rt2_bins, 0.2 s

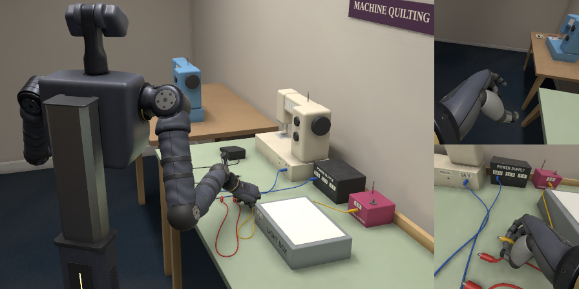R 349 -411 6, 45 11 -88, 24 -97 0, 0, tips 18 35 106, 19 56 108, 7 44 63, -10 41 57, -21 41 52. L 535 167 193, 53 -31 -79, -50 -87 0, 48, tips 15 -4 124, 15 -89 125, 6 -43 74, -10 -40 66, -21 -39 60. Base. Camera -1309 -734 894, 90 24 -36, 25 -97 -1

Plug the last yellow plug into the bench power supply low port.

0 130 122 144 129 127 117 255 127 123 132 127 132 132 128 128 128 128 129 126 127 129 127 128 128 128 128 128 128 128 128 128 128 128 128 128 128 128 128 128 128 128 128 128 128 128 128 128
